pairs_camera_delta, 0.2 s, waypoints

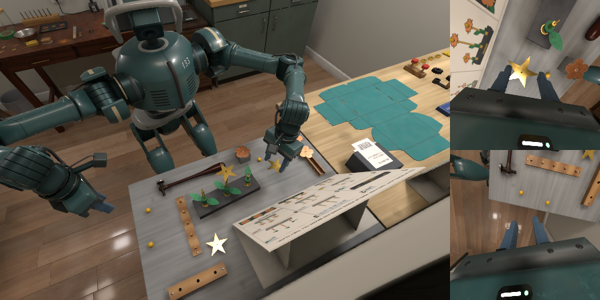R -302 133 540, 15 49 86, 75 51 -43, 30. L 167 43 722, -8 68 73, -64 -59 49, 54. Base. Camera 694, -2 -61 -79

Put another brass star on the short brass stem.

R: position x=+0 y=+0 z=+0 | L: position x=-45 y=-5 z=-32 rotation rx=+0.7 ry=+4.2 rz=+5.6 grip=-8
